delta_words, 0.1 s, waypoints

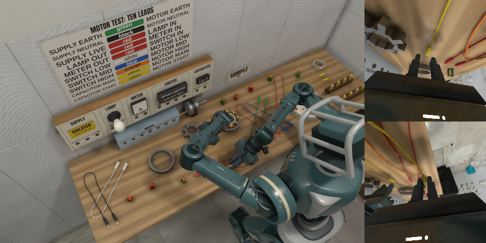R 219 1186 571, -53 82 -21, 38 1 -93, 11. L 68 1243 704, -54 82 -20, 34 0 -94, 26. Base. Camera 1288, -1 83 56, 100 1 0

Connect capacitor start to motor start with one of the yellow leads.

R right 0 close 11 L right 6 down 9 near 1 tipaway 0 B501500500
